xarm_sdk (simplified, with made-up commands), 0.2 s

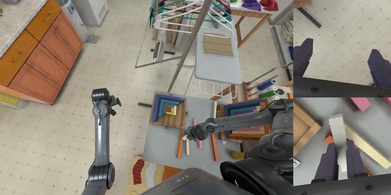R 128 -329 964, 0 0 -100, -93 -36 0, 18. L 501 99 1128, 0 0 -100, 0 100 0, 94. Base. Camera 211 -23 1864, 33 -15 -93, -41 -91 0
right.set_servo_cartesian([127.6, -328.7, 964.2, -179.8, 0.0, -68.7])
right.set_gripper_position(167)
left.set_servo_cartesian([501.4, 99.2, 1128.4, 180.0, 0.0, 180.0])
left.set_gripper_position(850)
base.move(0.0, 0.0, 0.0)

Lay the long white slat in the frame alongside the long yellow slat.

right.set_servo_cartesian([194.9, -312.6, 964.2, -179.8, 0.0, -88.7])
right.set_gripper_position(4)
left.set_servo_cartesian([501.8, 99.5, 1128.7, 180.0, 0.0, 180.0])
base.move(-0.2, -0.1, 0.0)
